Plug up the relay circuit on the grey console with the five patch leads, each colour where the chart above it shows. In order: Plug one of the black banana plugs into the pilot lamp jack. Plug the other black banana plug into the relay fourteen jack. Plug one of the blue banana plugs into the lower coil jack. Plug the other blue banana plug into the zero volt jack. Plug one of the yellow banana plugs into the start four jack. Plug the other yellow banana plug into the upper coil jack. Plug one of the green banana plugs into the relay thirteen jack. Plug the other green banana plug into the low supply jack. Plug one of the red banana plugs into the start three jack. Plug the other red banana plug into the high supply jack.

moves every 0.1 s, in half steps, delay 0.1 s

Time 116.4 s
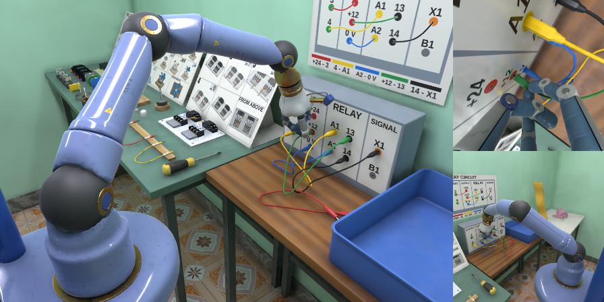C530 R552619477533592521422539451016t500528602i507507644m492506643e458543434

R519498512t500500499i485490490
R516500512m515491489
Rt500500501i485488489m515489489
Ri485489489m515490489
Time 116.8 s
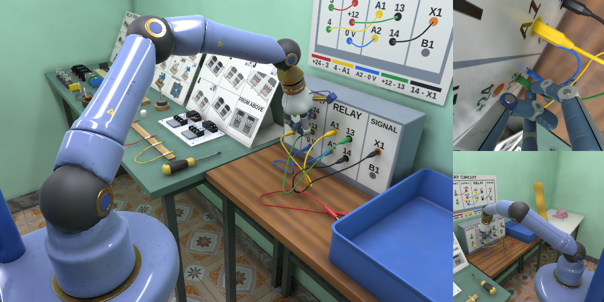C530 R553619478533592521422539451018t500529601i507509644m492508644e459544434

Rt500500501
hold
hold
R503502503
R496506496e486496502
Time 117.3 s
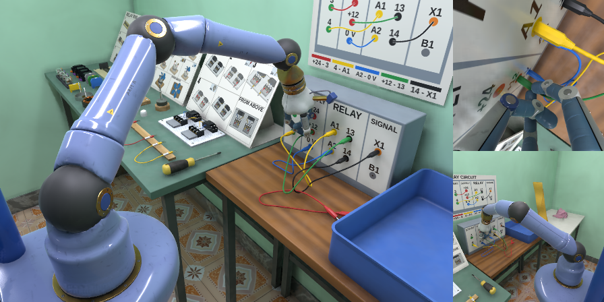C530 R553619478533592521422539451019t500529602i507509644m492509644e459544434

R492506494
R492504494
hold
hold
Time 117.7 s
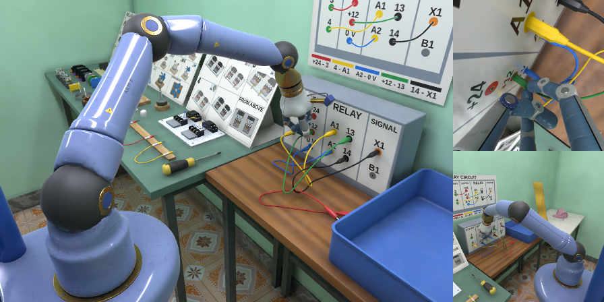C530 R551620477534592521423540451013t500529602i507501642m492501642e457543434

Ri485497491
hold
Ri504503500m496503500
Rt500500498i508505499m492505499
